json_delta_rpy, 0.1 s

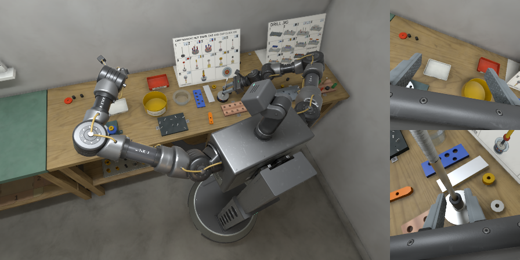R 552 -204 92, 38 66 -64, 87 -50 0, 32. L 651 418 409, 76 0 -65, 0 -100 0, 108. Base. Camera -172 424 1244, 41 -24 -88, -44 -90 4

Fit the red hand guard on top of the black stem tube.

{"right": {"position": {"x": -2.1, "y": -2.4, "z": 1.6}, "grip": 0.38}}
